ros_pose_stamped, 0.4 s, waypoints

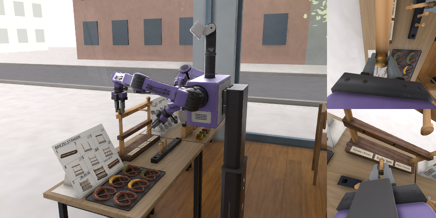R 458 -94 205, 72 0 -70, 37 -85 38, 17. L 618 65 330, 0 0 -100, -99 14 0, 33. Base. Camera -391 1602 792, 40 -88 -24, -91 -41 -1
right_pose: {position: {x: 0.4577, y: -0.0936, z: 0.2052}, orientation: {x: 0.886, y: 0.252, z: 0.375, w: 0.107}}
right_gripper: {position: 0.0166}
left_pose: {position: {x: 0.6180, y: 0.0649, z: 0.3304}, orientation: {x: -0.655, y: 0.756, z: 0.000, w: 0.001}}
left_gripper: {position: 0.0329}
base: {forward: 0.0000, left: 0.0000, turn_left: 0.000}

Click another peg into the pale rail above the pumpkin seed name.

right_pose: {position: {x: 0.4927, y: -0.0047, z: 0.2827}, orientation: {x: 0.709, y: 0.194, z: 0.655, w: 0.175}}
right_gripper: {position: 0.0000}
left_pose: {position: {x: 0.6181, y: 0.0643, z: 0.3304}, orientation: {x: -0.655, y: 0.756, z: -0.001, w: 0.001}}
left_gripper: {position: 0.0000}
base: {forward: -0.0001, left: 0.0000, turn_left: 0.000}
